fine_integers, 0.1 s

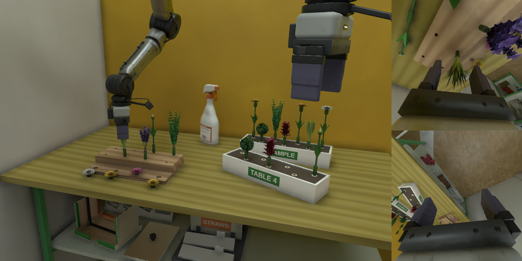R 605 57 386, 0 0 -100, 0 -100 0, 94. L -113 231 132, 0 0 -100, 78 -62 0, 60. Base. Camera 753 -421 454, -60 74 -28, 78 63 1
60458,5695,38642,-31414,-2,0,9400,-11337,23117,13195,-28292,-13646,0,6005,0,0,0

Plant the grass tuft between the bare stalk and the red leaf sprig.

60479,5707,38660,-31411,0,-4,9400,-11299,23208,12195,-28260,-13695,-5,5605,2,-10,1
